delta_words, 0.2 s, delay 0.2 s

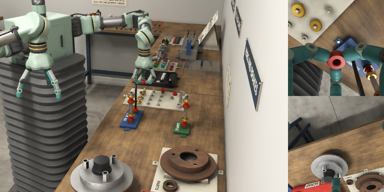R -356 493 1137, 0 100 0, 88 0 47, 142, tips 0 -82 147, 71 41 147, -71 41 147. L 17 641 1607, 0 100 0, 90 -1 -44, 19, tips 0 18 131, 15 -9 130, -14 -9 130. Base. Camera 776, 1 40 91, 100 -3 0

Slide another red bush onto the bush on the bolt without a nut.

R left 1 tipaway 0 L left 32 up 60 near 73 tipaway 0 close 15t500488492i485510489m515509490 B500500500
